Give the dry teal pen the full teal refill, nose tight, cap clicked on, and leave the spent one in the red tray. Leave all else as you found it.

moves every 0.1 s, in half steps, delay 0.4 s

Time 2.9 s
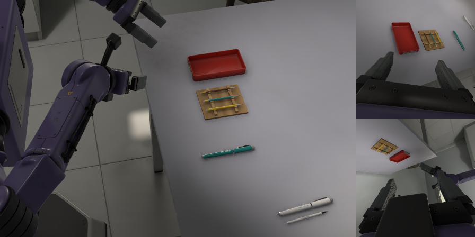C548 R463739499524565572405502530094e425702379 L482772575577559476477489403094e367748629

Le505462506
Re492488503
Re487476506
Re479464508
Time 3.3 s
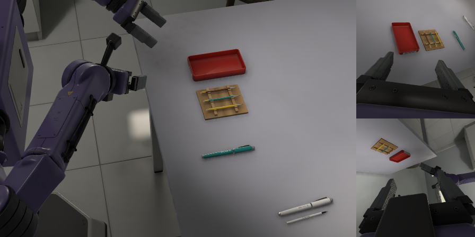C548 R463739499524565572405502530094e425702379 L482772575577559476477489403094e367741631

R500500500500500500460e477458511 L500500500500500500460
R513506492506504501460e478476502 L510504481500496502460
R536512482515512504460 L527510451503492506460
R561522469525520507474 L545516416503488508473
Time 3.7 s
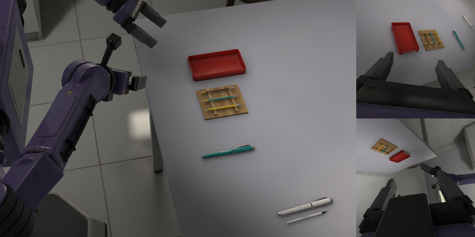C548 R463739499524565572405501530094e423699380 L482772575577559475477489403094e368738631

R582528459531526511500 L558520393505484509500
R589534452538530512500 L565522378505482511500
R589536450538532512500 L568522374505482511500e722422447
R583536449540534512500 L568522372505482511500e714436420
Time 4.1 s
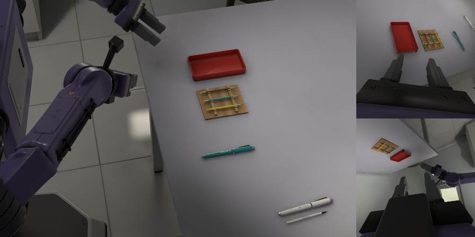C548 R467740497526561575406498534028e420698379 L485773570576561478480490403034e377735633

R575536447540534512500 L568522370505482511500
R569536448540532512500 L566522368505480511500
R562536447540532512500 L566524366505480511500
R556538445538532512500e480538484 L566524366503480512500
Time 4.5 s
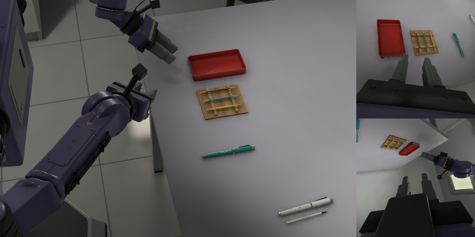C548 R480745490535548581413485547028e419709374 L495777552574566487490491401034e409723628

R552538444538532512500e481512492 L566524368503482512500
R546538445540532512500e486496498 L564522368503482512500
R544538443540532512500 L564522368505482511500
R542538441540532512500 L564524368506482513500
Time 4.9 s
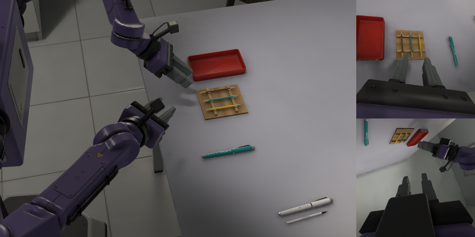C548 R490751482546534582423469556028e416717370 L505780532570571496500494400034e435717608

R540538439540532512500 L564524370504482514500
R540540439540534512500 L559522379503484512500
R538540439538534512500 L551518396503486510500
R536540442538534512500 L536512426501490506500
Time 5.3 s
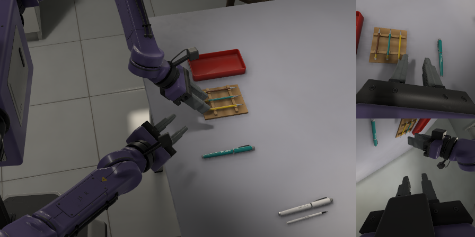C548 R496756475556522580434454559028e415717370 L514784515566575504509496401034e447717591

R536540440538532512500 L521506457500494504500
R532538444535530510500
R527532453531526509500
R521524468523520506500
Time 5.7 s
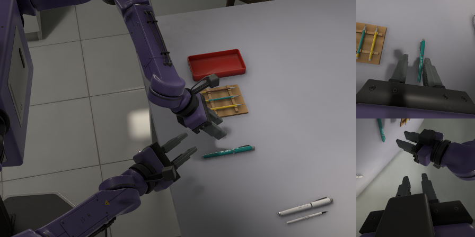C548 R502762466568510572447438558028e413723368 L523787497561579511518500402034e454721566

R512514481
hold
hold
hold
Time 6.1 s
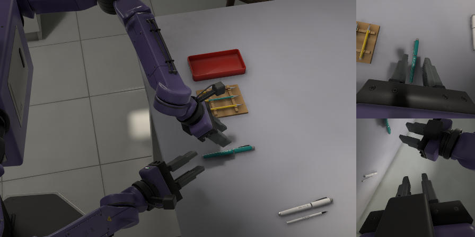C548 R507768457579501561460425553028e415726369 L525787493560579512520500402034e455723559

hold
L515526504
L529550507
L541572509
L545576509
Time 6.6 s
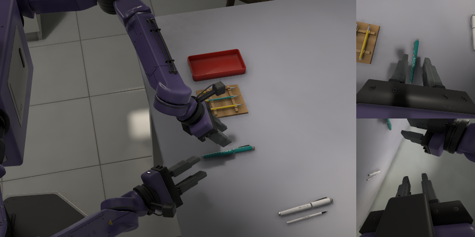C548 R508769456581500559462423551028e416726369 L525787493560579512520500402034e455723559

L537570508
L527558505
L517538504
L508522501
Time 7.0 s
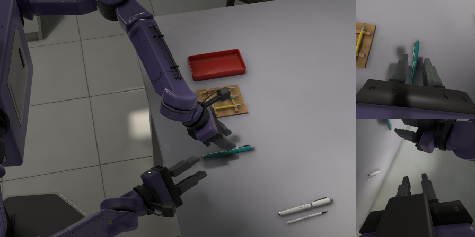C548 R508769456581500559462423552028e416726369 L530796494560579512520500402034e455729556

hold
hold
hold
hold
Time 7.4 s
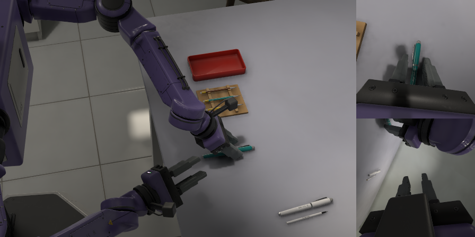C548 R508769456581500559462423552028e416726369 L533803495560579512520500402034e455734554

L500504502500500500466
hold
hold
hold
L500488500
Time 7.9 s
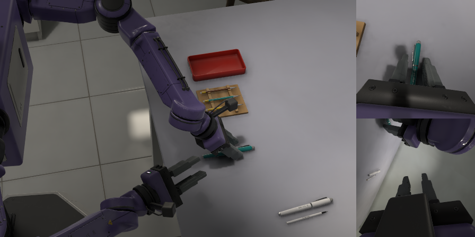C548 R508769456581500559462423552028e416726369 L533803495560579512520500402026e455734554

L500462498498498500500
L501438490492494497500
L499422476479486490500
L496422462466478486500
L497424454460474482500
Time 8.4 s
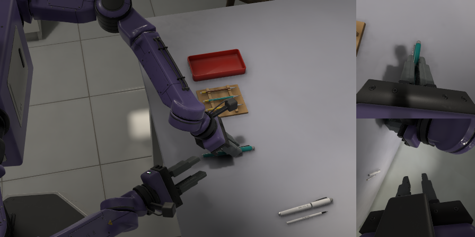C548 R508769456581500559462423552028e416726369 L533803495560579512520500402012e455734554

L499428452456472483500
L499430452456472481500
L499430452456472481500
L496432450456472481500
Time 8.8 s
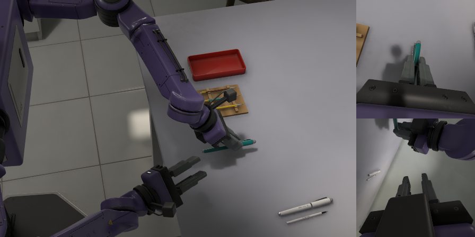C548 R508769456580500559462423552028e416726369 L533792491563577508527488404012e455729556

L497432452456472481500
L496432450454472481500
L493438453458474483500
L485448455466480486500
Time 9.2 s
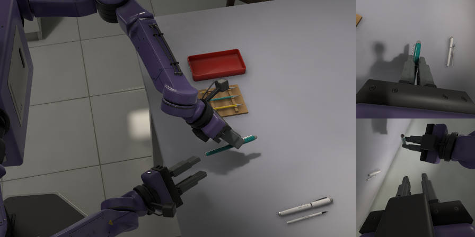C548 R508769456581500559462423552028e416726369 L533781484569572501538464415012e455728556

L480464462477486489500
hold
hold
hold
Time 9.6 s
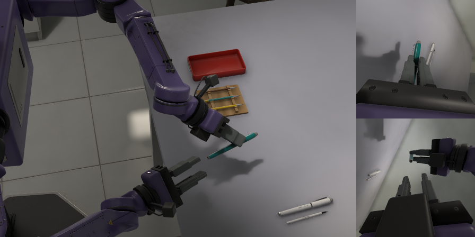C548 R508769456581500559462423552028e416726369 L532773478575566496544445429012e455727555

hold
hold
R528500521
R559500542
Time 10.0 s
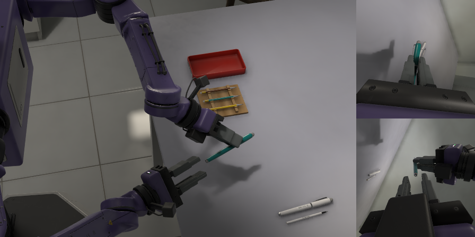C548 R508769456581500559462423552028e416726369 L530768473579561494545436438012e455726554

R579502560
R582502563
R558502550
hold
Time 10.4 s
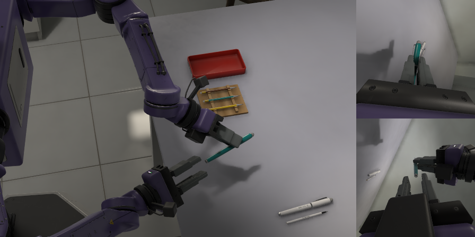C548 R511769458580500559462423551028e421723371 L529768473579561494545436438012e455726554

hold
hold
hold
hold
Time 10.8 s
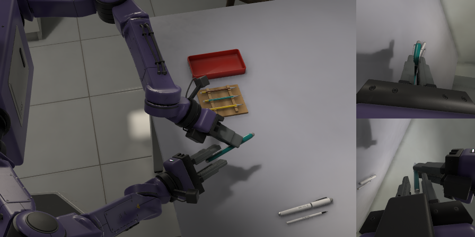C548 R521769466580500560462423551028e434719379 L530768473579561494545436438012e455726554

R500500500498500500472
hold
hold
hold
L507500505
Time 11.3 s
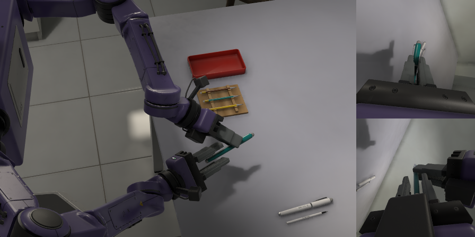C548 R521769466581500559462423552027e436719380 L530768473579561494545436438012e455726554

L520500516
L542500534
L568500553
L567510563506504503500
L548528567519512508500
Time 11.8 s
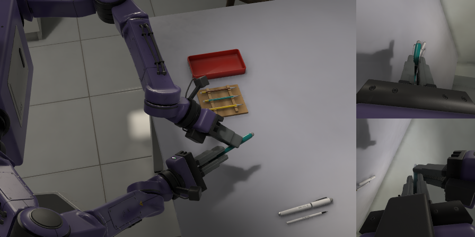C548 R521769466581500559462424552010e436719380 L530768473579561494545436438012e455726554

L522546570530520513500
L502560568538526518500
R500498500522500516500 L494566569540526520500
R500498500557500542500 L490568570542528519500
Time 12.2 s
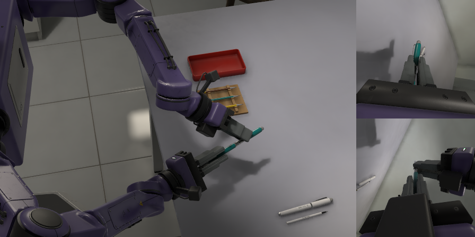C548 R521769466580500559462424552010e436719380 L539769480578562494545437437012e455728557

R500500500590500568500 L490568570542528519500
R500500500612500584500 L490566570542528519500
R500500500623500591500 L490566570543528521500
R500500500627500594500 L492566571543526521500
